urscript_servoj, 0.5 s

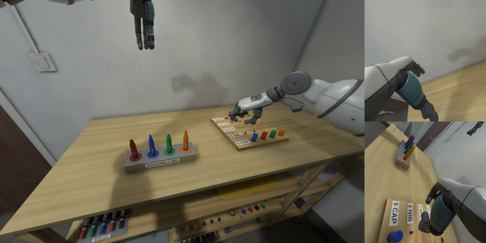R joints -7 80 55 114 102 -61 -41, 614 -523 944, 27 -10 -96, 63 77 9, 16, tips 24 33 133, 26 83 135, 9 54 93. L joints 148 6 -71 69 70 -100 58, 818 -144 1276, 0 0 -100, -100 0 0, 119, tips 22 14 152, 30 -130 154, 6 -130 154. Torso joints 291. Base. Camera 257 -37 1263, 78 -35 -52, -41 -91 0
servoj([-0.1182, 1.3983, 0.9636, 1.9860, 1.7768, -1.0708, -0.7184]) # right
rq_move(221) # right
set_thumb([0.024, 0.033, 0.133]) # right
set_index([0.026, 0.083, 0.135]) # right
set_middle([0.009, 0.054, 0.093]) # right
servoj([2.5791, 0.1107, -1.2346, 1.2025, 1.2140, -1.7512, 1.0157]) # left
rq_move(0) # left
set_thumb([0.022, 0.014, 0.152]) # left
set_index([0.030, -0.130, 0.154]) # left
set_middle([0.006, -0.130, 0.154]) # left
set_torso([0.291])
set_base([0.000, 0.000, 0.0000])

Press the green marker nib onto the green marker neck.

servoj([-0.1075, 1.3464, 0.9490, 1.7796, 1.8688, -1.1494, -1.0010]) # right
set_thumb([0.024, 0.032, 0.133]) # right
servoj([2.5796, 0.1106, -1.2346, 1.2012, 1.2144, -1.7519, 1.0145]) # left
